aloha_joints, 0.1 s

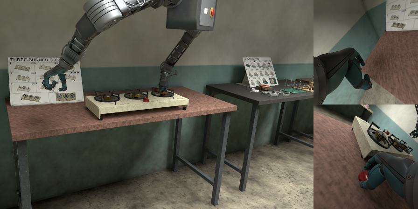R joints 35 64 -91 65 135 -54 -138, 295 -457 16, 0 0 -100, -25 97 -1, 30, tips 15 22 124, 24 67 125, 6 67 125, -10 41 65. L joints 28 70 -62 106 21 -53 82, 487 399 177, 0 -1 -100, -92 -39 0, 18, tips 17 -24 106, 17 -71 107, 6 -43 74, -10 -40 66. Torso joints 588. Base. Camera -439 1311 490, 39 -88 -27, -90 -42 6
[0.489, 1.223, -1.084, 1.856, 0.366, -0.919, 1.428, 0.19, 0.017, -0.024, 0.106, 0.017, -0.071, 0.107, 0.006, -0.043, 0.074, -0.010, -0.040, 0.066, 0.611, 1.119, -1.587, 1.131, 2.365, -0.941, -2.403, 0.31, 0.015, 0.022, 0.124, 0.024, 0.067, 0.125, 0.006, 0.067, 0.125, -0.010, 0.041, 0.065, 0.588, 0.000, 0.000, 0.000]

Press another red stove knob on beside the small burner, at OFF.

[0.489, 1.223, -1.084, 1.856, 0.366, -0.919, 1.428, 0.19, 0.017, -0.024, 0.106, 0.017, -0.071, 0.107, 0.006, -0.043, 0.074, -0.010, -0.040, 0.066, 0.610, 1.118, -1.587, 1.130, 2.365, -0.941, -2.403, 0.13, 0.019, 0.057, 0.111, 0.022, 0.050, 0.120, 0.005, 0.050, 0.118, -0.010, 0.041, 0.062, 0.588, 0.000, 0.000, 0.000]
